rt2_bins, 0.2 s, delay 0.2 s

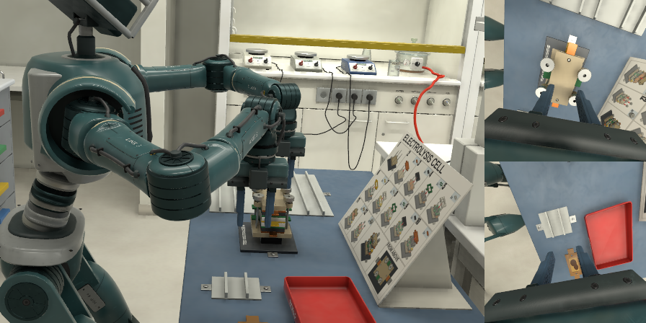R 356 -258 170, 0 0 -100, 99 -13 0, 42. L 465 23 149, -1 0 -100, 100 -8 -1, 43. Base. Camera 128 -1343 619, 17 94 -29, 99 -16 5

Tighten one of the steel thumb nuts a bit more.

0 128 128 128 128 128 128 158 122 134 128 128 128 212 156 128 128 128
